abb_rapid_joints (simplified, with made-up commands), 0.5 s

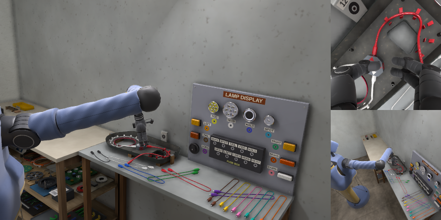R joints 25 109 -31 109 -74 -1 -72, 506 -834 91, 15 -22 -96, -98 10 -17, 23, tips 0 -24 158, 15 22 160, -15 22 160. Torso joints 594. Base. Camera -1273 -595 832, 94 -19 -28, -19 -98 4
MoveAbsJ [24.9,108.6,-31.4,108.6,-73.7,-0.7,-71.6], v10, fine, tool0;
g_MoveTo 23.5;
Set_thumb [0.0,-23.8,158.4];
Set_index [15.2,22.2,160.5];
Set_middle [-15.2,22.1,160.3];
Set_torso [593.9];
Set_base [0.0,0.0,0.0];

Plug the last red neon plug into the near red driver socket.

MoveAbsJ [10.2,111.2,-18.9,120.1,-84.1,-6.7,-64.7], v200, fine, tool0;
Set_thumb [0.0,-24.5,158.8];
Set_index [15.2,22.7,160.5];
Set_middle [-15.2,22.5,160.0];
